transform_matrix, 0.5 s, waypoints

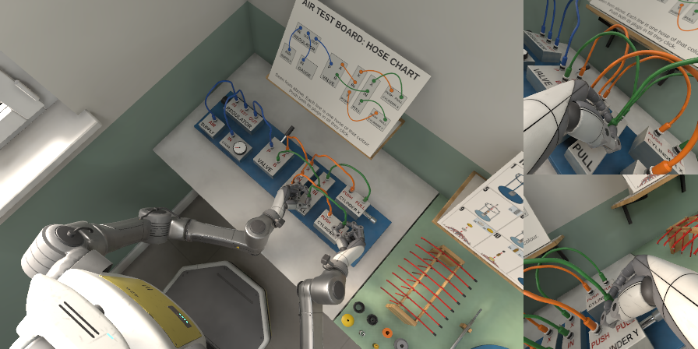R 604 -226 849, 56 67 -49, 75 -66 -4, 0, tips 18 41 122, 18 65 124, 7 48 69, -11 46 62. L 620 -84 813, 64 -63 -45, -69 -73 5, 0, tips 18 -42 122, 19 -65 124, 7 -48 69, -11 -46 61. Base. Camera 329 -218 2036, 20 24 -95, 61 -79 -7
right matrix: 0.347 0.753 0.559 0.604 0.348 -0.657 0.669 -0.226 0.871 -0.037 -0.490 0.849; gripper: 0.000; thumb: 0.018 0.041 0.122; index: 0.018 0.065 0.124; middle: 0.007 0.048 0.069; ring: -0.011 0.046 0.062
left matrix: 0.355 -0.685 0.636 0.620 -0.276 -0.727 -0.629 -0.084 0.893 0.048 -0.447 0.813; gripper: 0.000; thumb: 0.018 -0.042 0.122; index: 0.019 -0.065 0.124; middle: 0.007 -0.048 0.069; ring: -0.011 -0.046 0.061
base: 0.000 0.000 0.000

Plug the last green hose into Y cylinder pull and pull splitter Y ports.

right matrix: 0.347 0.750 0.564 0.604 0.339 -0.661 0.670 -0.225 0.874 -0.041 -0.484 0.848; thumb: 0.019 0.045 0.121; index: 0.019 0.061 0.122; middle: 0.007 0.049 0.069
left matrix: 0.357 -0.686 0.634 0.622 -0.278 -0.726 -0.629 -0.085 0.892 0.048 -0.450 0.813; thumb: 0.019 -0.046 0.121; index: 0.019 -0.062 0.122
